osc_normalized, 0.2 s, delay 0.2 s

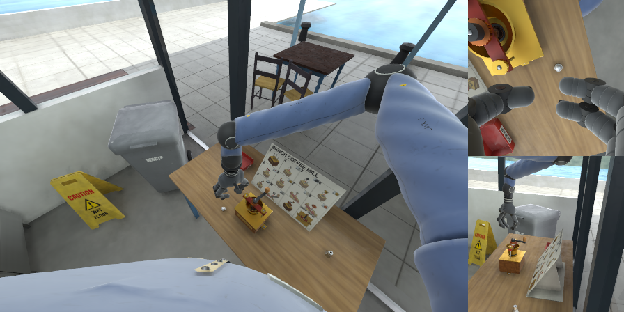R 486 142 229, 0 2 -100, -60 80 1, 26, tips 0 -25 159, 15 24 161, -15 23 160. Camera 131 20 954, 61 18 -77, 29 -96 0

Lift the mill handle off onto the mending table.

[0.020, -0.274, 0.015, 0.000, -0.008, -0.439, 0.66, 0.000, 0.000, 0.000, 0.000, 0.000, 0.000, 0.000, 0.000, 0.000]
